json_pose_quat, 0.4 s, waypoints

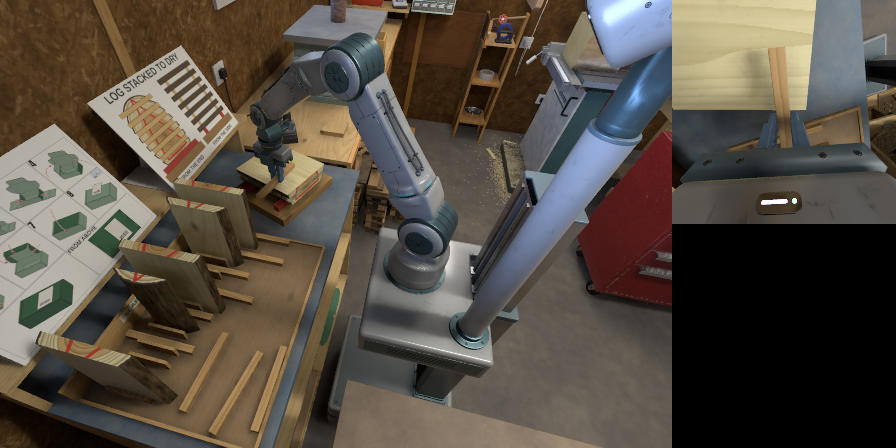R 523 -213 176, -2 -2 -100, -96 27 1, 17. Base. Camera 160 547 844, 14 -67 -73, -97 -23 2
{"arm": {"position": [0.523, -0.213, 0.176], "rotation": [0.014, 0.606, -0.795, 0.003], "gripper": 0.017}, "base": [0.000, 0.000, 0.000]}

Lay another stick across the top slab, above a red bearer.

{"arm": {"position": [0.613, -0.339, 0.174], "rotation": [0.003, 0.575, -0.818, 0.003], "gripper": 0.000}}
